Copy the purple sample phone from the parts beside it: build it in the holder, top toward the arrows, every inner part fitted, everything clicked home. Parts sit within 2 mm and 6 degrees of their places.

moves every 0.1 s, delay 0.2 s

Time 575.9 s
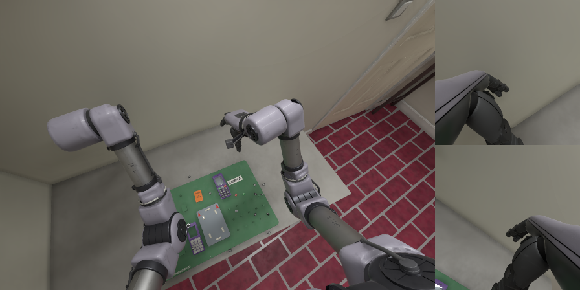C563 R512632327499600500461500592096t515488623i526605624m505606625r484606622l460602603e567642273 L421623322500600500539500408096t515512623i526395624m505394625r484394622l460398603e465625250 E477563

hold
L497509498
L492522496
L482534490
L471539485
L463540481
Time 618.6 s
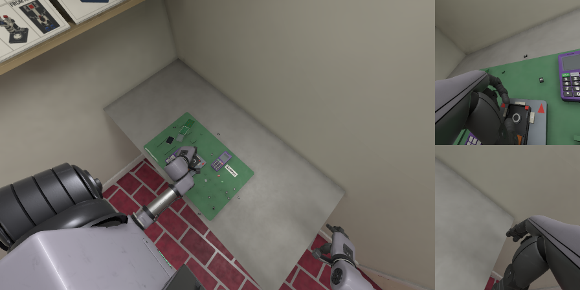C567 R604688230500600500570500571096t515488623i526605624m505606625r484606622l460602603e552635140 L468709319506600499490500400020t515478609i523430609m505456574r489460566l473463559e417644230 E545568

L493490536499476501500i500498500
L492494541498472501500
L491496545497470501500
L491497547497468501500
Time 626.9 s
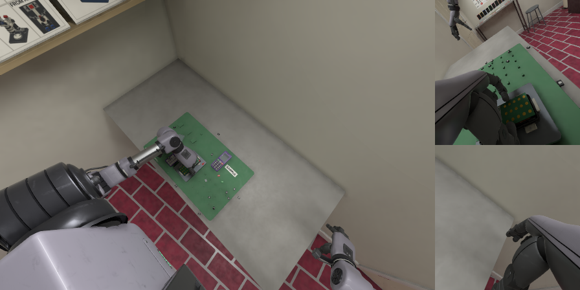C567 R604688230500600500570500571096t515488623i526605624m505606625r484606622l460602603e552635140 L462713310497600496421500561023t516480608i523428610m505456568r488459560l473461555e397639272 E545568

hold
hold
L500502500498501499500
L499504501496501498500
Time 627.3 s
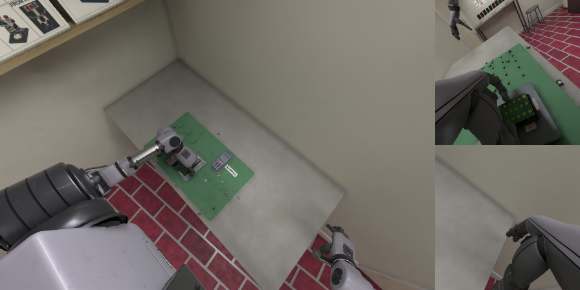C567 R604688230500600500570500571096t515488623i526605624m505606625r484606622l460602603e552635140 L461713310497600496421500561023t516480608i523428610m505456568r488459560l473461555e397639272 E545568

L500504502496501498500
L500503501
hold
hold
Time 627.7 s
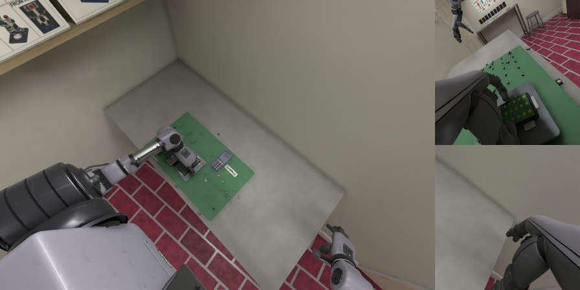C567 R604688230500600500570500571096t515488623i526605624m505606625r484606622l460602603e552635140 L461714311499600491422504562023t516480608i523428610m505456568r488459560l473461555e398639274 E545568

hold
hold
L500500499
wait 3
Lt500499500i500501499
Lt499500500i500501500
Lt500501500i500499500
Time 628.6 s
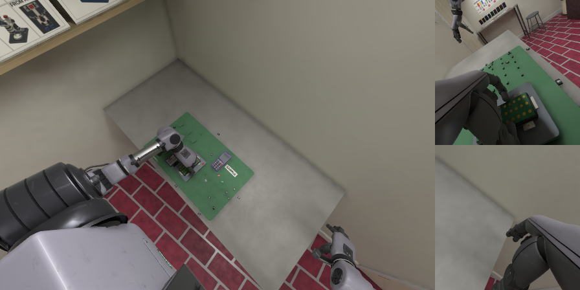C567 R604688230500600500570500571096t515488623i526605624m505606625r484606622l460602603e552635140 L461715310499600491422504562023t516480608i523428610m505456568r488459560l473461555e398639274 E545568

hold
Lt500502500i500498500
Lt500502500i500498500
Lt500504500i500496500
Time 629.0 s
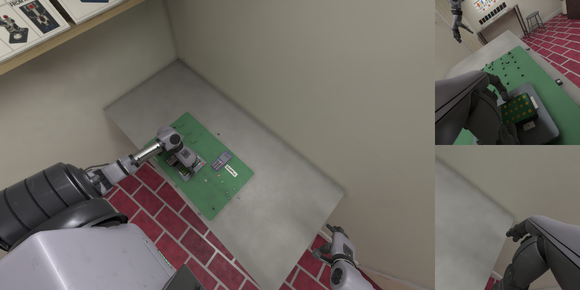C567 R604688230500600500570500571096t515488623i526605624m505606625r484606622l460602603e552635140 L461715310499600491422504562024t515481608i523427610m505456568r488459560l473461555e398639274 E545568

hold
Lt500502500m500500502r500500502l500501501
Lm500500504r500501504l500501503
L500498500m500500505r500501504l500501504
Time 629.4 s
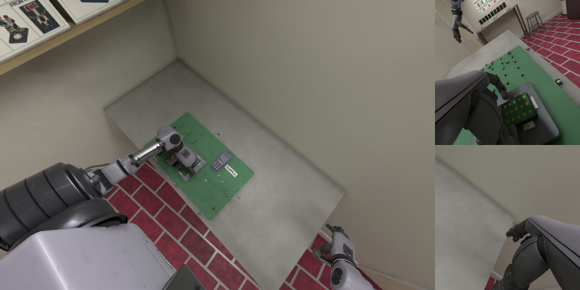C567 R604688230500600500570500571096t515488623i526605624m505606625r484606622l460602603e552635140 L461715310499600491422504562029t515484608i524424610m505456568r488459560l473461555e398639274 E545568

L500495500m500500504r500501504
L500491500
L500486500
L500487500m500500501l500501501
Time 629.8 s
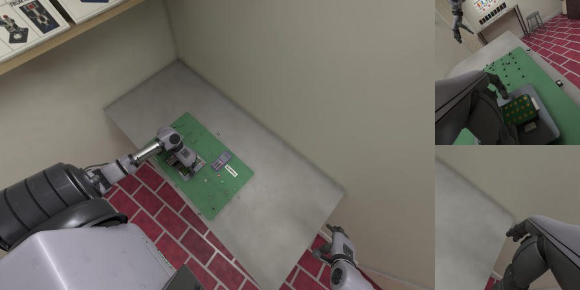C567 R604688230500600500570500571096t515488623i526605624m505606625r484606622l460602603e552635140 L461712310499600491422504562029t515484608i524423610m505457573r489460565l473462559e397638274 E545568

L500493500
hold
hold
hold
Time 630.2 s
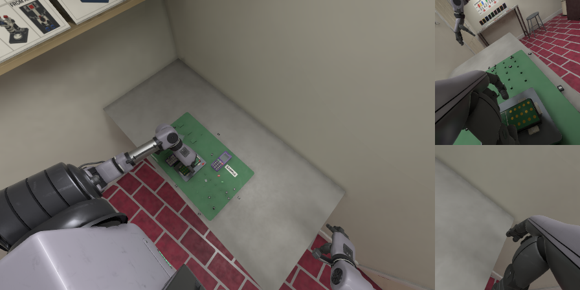C567 R604688230500600500570500571096t515488623i526605624m505606625r484606622l460602603e552635140 L461709310499600491422504562029t515484608i524423610m505457574r489460566l473463560e395636275 E545568

L500495500
L499491501500499500500
L495490506501492500500
L491491512501484500500
